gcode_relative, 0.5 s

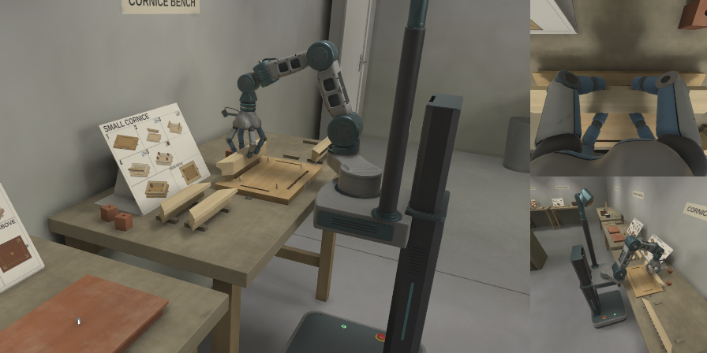R 525 -109 96, 0 0 -100, -71 -71 0, 63, tips 0 -41 156, 41 0 156, 0 41 156, -41 0 156. Base. Camera -207 1495 642, 35 -87 -34, -92 -39 5

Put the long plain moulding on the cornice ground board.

G91 G1 X-1.4 Y-0.2 Z-24.0 A-0.2 B0.2 C0.0 S48.3
